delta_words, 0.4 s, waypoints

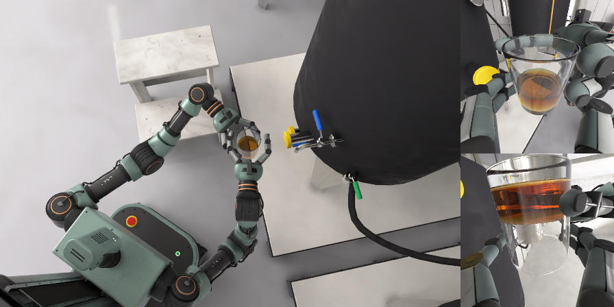R 60 1118 379, 3 1 100, -100 -4 4, 96, tips 0 -57 145, 12 55 147, -12 57 147. L 59 1170 367, 66 19 -72, -74 0 -68, 66, tips 0 45 145, 12 -39 146, -12 -37 146. Camera 1802, 0 96 28, 100 0 0

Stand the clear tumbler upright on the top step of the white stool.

R left 2 up 1 near 55 tipaway 0 open 1t500499500i500500499m500500500 L up 1 close 14t500475496i500519497m500520496
